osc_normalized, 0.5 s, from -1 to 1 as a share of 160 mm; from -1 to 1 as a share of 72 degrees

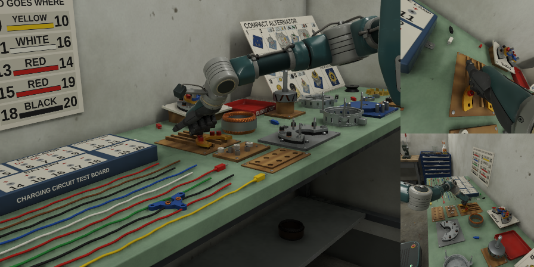R 655 -71 1, -1 -1 -100, 94 -34 0, 0, tips 54 100 78, 23 46 56, 5 45 53, -13 42 46, -29 43 44. Base. Camera -178 815 368, 66 -71 -27, -74 -67 -4

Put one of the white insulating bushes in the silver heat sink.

[-0.002, -0.004, 0.298, 0.000, 0.000, 0.000, 1.00, 0.000, 0.000, 0.000, 0.000, 0.000, 0.000, 0.000, 0.000, 0.000, 0.000, 0.000, 0.000, 0.000, 0.000, 0.000, 0.000, 0.000, 0.001]
